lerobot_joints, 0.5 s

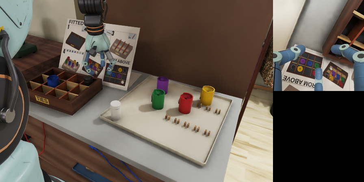R joints -24 40 92 -6 38 -60, 519 226 125, 9 1 -100, 4 100 2, 61, tips 0 -39 146, 33 19 146, -33 20 146. Torso joints 311. Base. Camera -64 -249 488, 75 40 -53, 48 -88 1
{"j1.pos": -23.9, "j2.pos": 39.7, "j3.pos": 92.4, "j4.pos": -5.6, "j5.pos": 38.1, "j6.pos": -59.7, "grip.pos": 43, "thumb_x.pos": 0.0, "thumb_y.pos": -38.6, "thumb_z.pos": 146.3, "index_x.pos": 32.8, "index_y.pos": 18.9, "index_z.pos": 146.3, "middle_x.pos": -33.4, "middle_y.pos": 19.6, "middle_z.pos": 145.9, "t1.pos": 311.4, "forward.pos": 0.0, "left.pos": 0.0, "turn_left.pos": 0.0}

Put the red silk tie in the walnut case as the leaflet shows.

{"j1.pos": -10.5, "j2.pos": 39.4, "j3.pos": 94.0, "j4.pos": -1.7, "j5.pos": 38.4, "j6.pos": -76.0, "grip.pos": 43, "thumb_x.pos": 0.0, "thumb_y.pos": -38.3, "thumb_z.pos": 146.3, "index_x.pos": 33.0, "index_y.pos": 18.9, "index_z.pos": 146.3, "middle_x.pos": -32.9, "middle_y.pos": 19.3, "middle_z.pos": 145.9, "t1.pos": 311.4, "forward.pos": -0.1, "left.pos": -0.1, "turn_left.pos": 0.0}
